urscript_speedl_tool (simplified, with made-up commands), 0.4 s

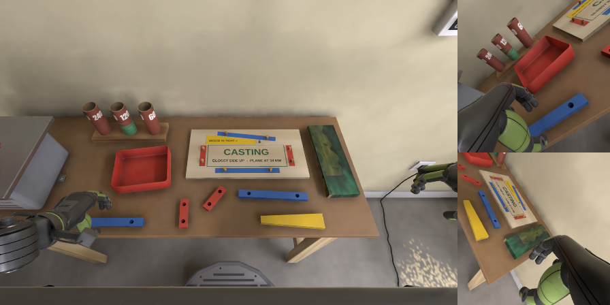R 419 429 173, 1 100 1, -50 -1 86, 50, tips 15 14 124, 24 79 125, 6 79 125, -10 40 66, -22 39 60. L -330 569 181, 0 100 1, 0 1 -100, 50, tips 15 -14 124, 24 -79 125, 6 -79 125, -10 -40 66, -22 -39 60. Base. Head 0 56. Camera 1397, 0 83 56, 100 0 0

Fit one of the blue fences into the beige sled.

right: speedl(in_tool([0.000, 0.000, 0.001, 0.00, 0.00, 0.00]), a=5)
right: rq_move(122)
right: set_thumb([0.000, 0.000, 0.000])
right: set_index([0.000, 0.000, 0.000])
right: set_middle([0.000, 0.000, 0.000])
right: set_ring([0.000, 0.000, 0.000])
right: set_little([0.000, 0.000, 0.000])
left: speedl(in_tool([-0.004, -0.001, 0.026, 0.00, 0.02, -0.02]), a=5)
left: rq_move(153)
left: set_thumb([0.000, -0.014, 0.000])
left: set_index([0.000, 0.011, 0.000])
left: set_middle([0.000, 0.013, 0.000])
left: set_ring([0.000, 0.000, 0.000])
left: set_little([0.000, 0.000, 0.000])
set_base([0.000, 0.000, 0.000])
set_head([0.00, 0.00])
